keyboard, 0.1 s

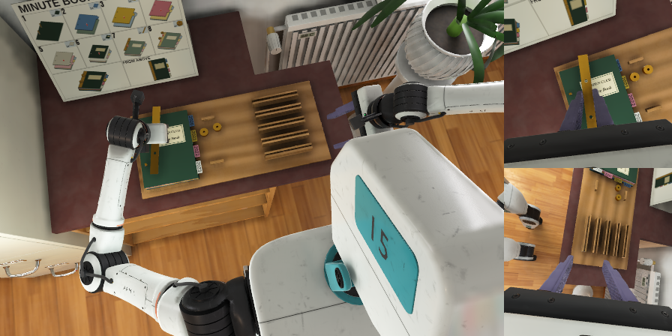R 214 925 351, -34 93 13, -21 -21 95, 65. L -269 1029 374, -1 95 31, 100 0 3, 21. Base. Camera 1913, 0 96 26, 100 0 0

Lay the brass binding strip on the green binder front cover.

L> a10 f4 s7 q3 x21
